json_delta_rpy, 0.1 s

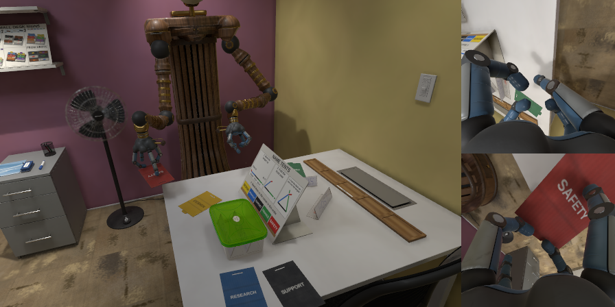R 575 -438 129, 0 -1 -100, 32 -95 1, 29, tips 0 -24 162, 115 0 177, -1 24 162, -116 0 177. L 573 105 120, 51 -3 -86, -65 -68 -36, 15, tips 0 0 179, 35 0 132, 0 -34 132, -34 0 132. Base. Camera 2021 -381 814, -87 26 -42, 31 95 -5

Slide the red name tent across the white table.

{"right": {"position": {"x": 7.2, "y": 24.1, "z": 0.2}, "rotation": {"roll": 0.0, "pitch": 0.0, "yaw": 5.0}, "grip": 0.07}, "left": {"position": {"x": -7.2, "y": -9.5, "z": -6.6}, "rotation": {"roll": 1.1, "pitch": -3.0, "yaw": -4.7}, "grip": 0.08}}
